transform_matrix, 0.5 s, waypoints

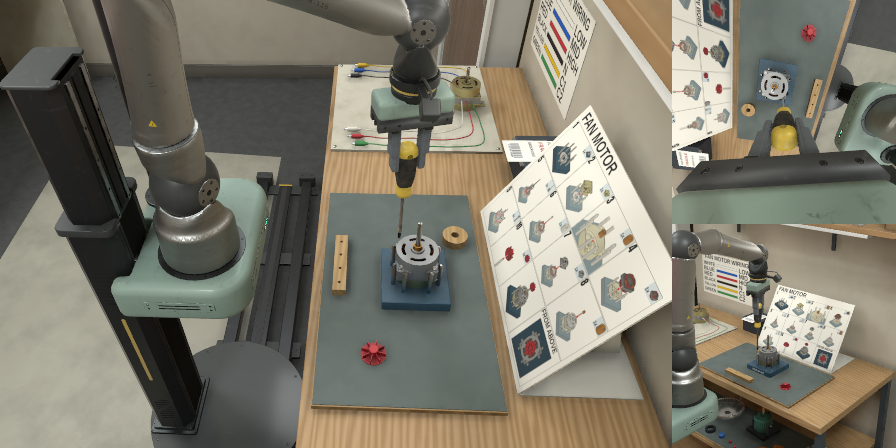R 410 -23 271, 0 -1 -100, -97 -25 0, 31. Base. Camera 341 -717 802, -5 72 -69, 100 5 -2
matrix: 0.255 -0.967 -0.002 0.410 -0.967 -0.255 -0.008 -0.023 0.007 0.004 -1.000 0.271; gripper: 0.031
base: 0.000 0.000 0.000

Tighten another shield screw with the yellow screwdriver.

matrix: 0.942 -0.335 0.000 0.413 -0.335 -0.942 -0.002 -0.059 0.000 0.002 -1.000 0.283; gripper: 0.022
base: 0.000 0.001 0.000
